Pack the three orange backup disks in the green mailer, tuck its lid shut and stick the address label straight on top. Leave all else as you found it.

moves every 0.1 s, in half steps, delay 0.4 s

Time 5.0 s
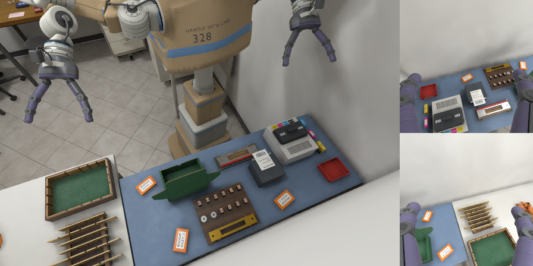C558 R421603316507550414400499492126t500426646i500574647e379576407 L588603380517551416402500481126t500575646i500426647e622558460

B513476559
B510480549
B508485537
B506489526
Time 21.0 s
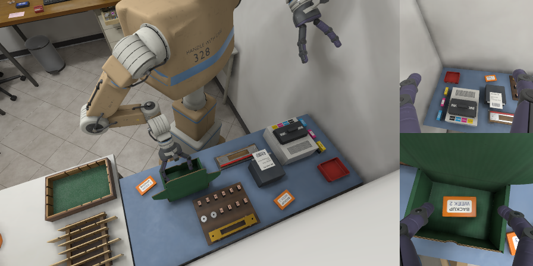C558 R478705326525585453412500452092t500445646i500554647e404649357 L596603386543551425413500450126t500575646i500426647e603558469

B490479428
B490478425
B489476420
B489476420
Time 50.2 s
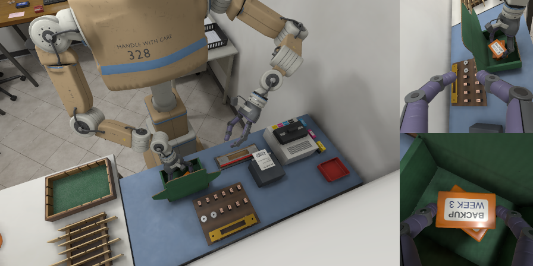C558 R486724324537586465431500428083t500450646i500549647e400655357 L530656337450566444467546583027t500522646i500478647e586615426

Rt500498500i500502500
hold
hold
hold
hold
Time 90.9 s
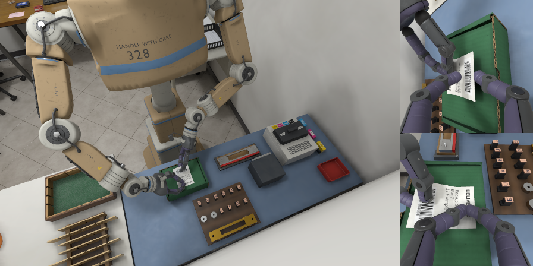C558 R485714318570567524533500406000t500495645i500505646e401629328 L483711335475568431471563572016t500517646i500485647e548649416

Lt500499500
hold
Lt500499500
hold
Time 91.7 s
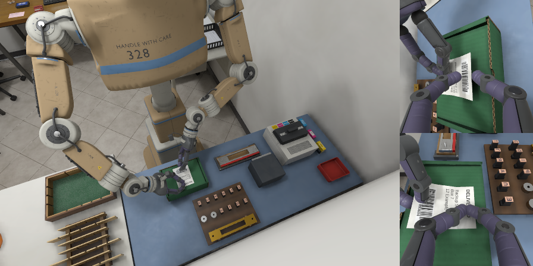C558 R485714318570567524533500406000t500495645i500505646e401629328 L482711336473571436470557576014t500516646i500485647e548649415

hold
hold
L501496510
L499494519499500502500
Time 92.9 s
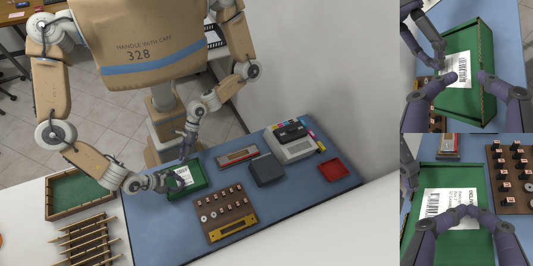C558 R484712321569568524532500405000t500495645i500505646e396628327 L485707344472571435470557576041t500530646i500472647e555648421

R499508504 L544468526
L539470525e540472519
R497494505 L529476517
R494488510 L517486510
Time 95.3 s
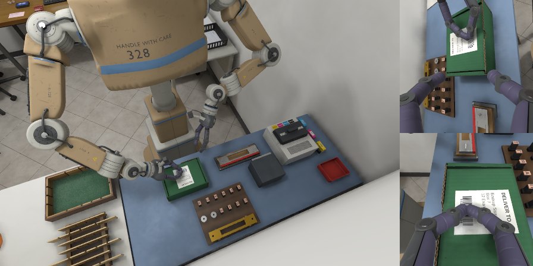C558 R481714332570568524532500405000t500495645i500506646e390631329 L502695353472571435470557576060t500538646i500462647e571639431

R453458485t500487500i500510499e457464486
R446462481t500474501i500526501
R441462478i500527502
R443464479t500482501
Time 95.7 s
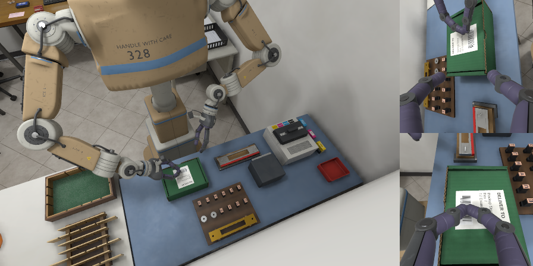C558 R477708330569568523532500405000t500495645i500506646e384627327 L502695353472571435470557576060t500538646i500462647e572639431

R446468483i500510500
R462476487
R475482492
R487490499
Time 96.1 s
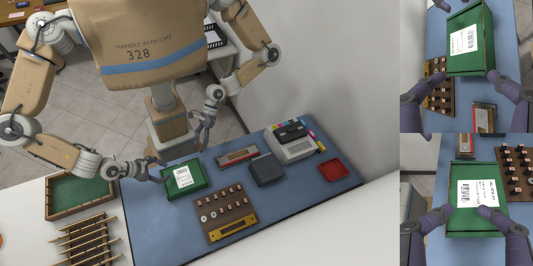C558 R464700326569568523532500405043t500470646i500529647e372619326 L502695353472571435470557576060t500538646i500462647e572639431

hold
hold
hold
hold
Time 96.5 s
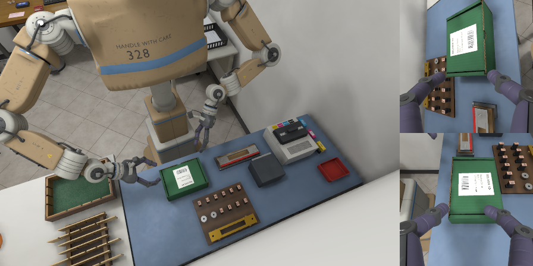C558 R458697323569568524532500405050t500467646i500533647e367616327 L502695353472571435470557576060t500538646i500462647e571639431

hold
hold
R503498503
hold
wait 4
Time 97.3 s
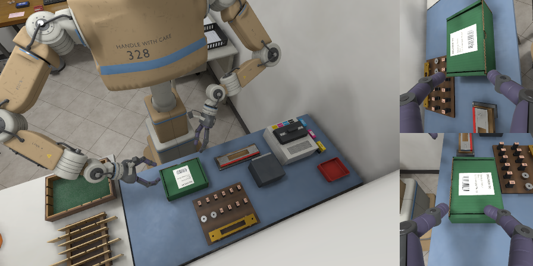C558 R458697324569568524532500405050t500467646i500533647e367616327 L502695353472571435470557576060t500538646i500462647e571639431

hold
hold
hold
hold
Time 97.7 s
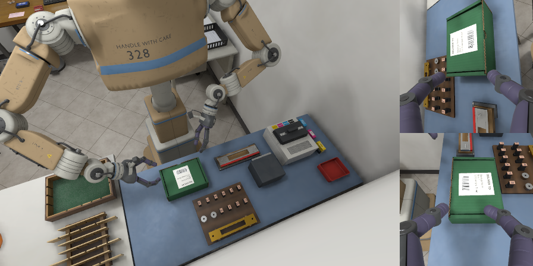C558 R458697324569568524532500405050t500467646i500533647e367616327 L502695353472571435470557576060t500538646i500462647e571639431

hold
hold
hold
hold
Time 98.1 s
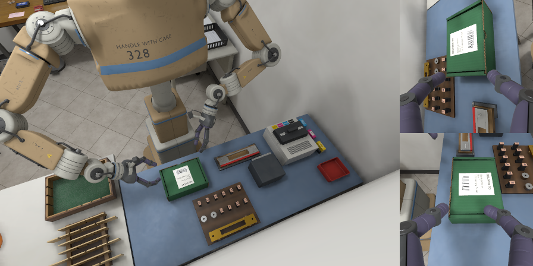C558 R458697324569568524532500405050t500467646i500533647e367616327 L502695353472571435470557576060t500538646i500462647e571639431

done
